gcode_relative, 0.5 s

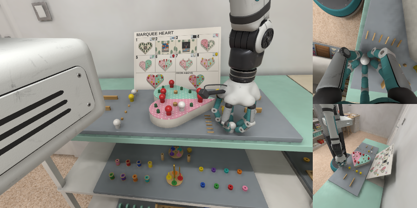R 507 -233 848, 0 0 -100, 93 -36 0, 31, tips 0 -23 146, 23 -7 146, 14 19 147, -14 19 146, -22 -7 146. Base. Camera 58 -228 1179, 75 42 -52, 45 -89 -8

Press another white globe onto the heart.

G91 G1 X-0.3 Y-0.7 Z-3.7 A0.0 B0.0 C0.0 S5.4
M100 (thumb) 0.0 12.4 -5.0
M100 (index) -15.6 5.7 -8.0
M100 (middle) -10.1 -14.2 -8.3
M100 (ring) 9.9 -14.6 -7.7
M100 (little) 16.4 5.4 -8.1
